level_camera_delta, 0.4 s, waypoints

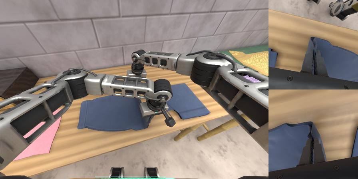R 4 433 417, -10 99 -3, 96 10 26, 5. L 70 432 192, -10 99 -3, -96 -11 -26, 5. Base. Head 0 48. Camera 1335, 0 74 67, 100 0 0

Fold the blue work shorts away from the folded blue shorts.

R476477495500500500502 L476478495500500500502 B500500500
